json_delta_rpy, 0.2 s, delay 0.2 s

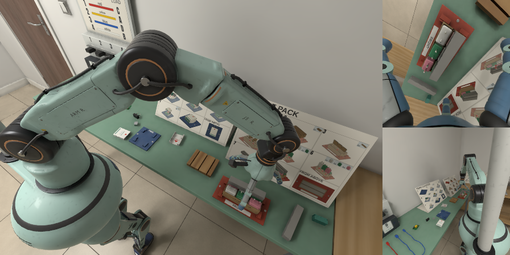R 292 -532 943, -4 3 -100, 100 2 -4, 142, tips 0 -103 132, 90 52 133, -90 52 134. Base. Camera -69 -494 1537, 59 34 -73, 52 -86 2

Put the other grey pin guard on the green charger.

{"arm": {"position": {"x": 0.1, "y": 0.0, "z": 6.1}, "index": {"index_x": -2.3, "index_y": -0.9, "index_z": 1.2}, "middle": {"middle_x": 4.3, "middle_y": -2.8, "middle_z": 2.8}}}
